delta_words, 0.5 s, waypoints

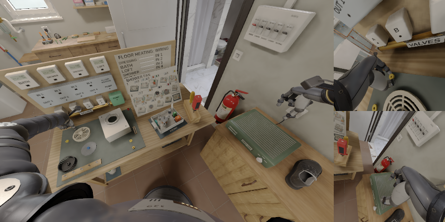R 454 330 283, 0 100 0, 28 0 96, 37, tips 15 11 124, 15 82 126, 6 44 74, -10 40 66, -22 39 60. L -678 693 427, -1 100 0, 89 1 -46, 6, tips 15 -31 124, 15 -60 126, 6 -44 71, -10 -40 63, -21 -39 57. Base. Head 8 50. Camera 718, 0 77 64, 100 0 0

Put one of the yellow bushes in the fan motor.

R right 0 close 1t500500500i500501500m500500500r500500500l500500500 L right 1 up 11 tipaway 0 close 6t500495499i501504498m500500497r500499498l500499498 B500500500
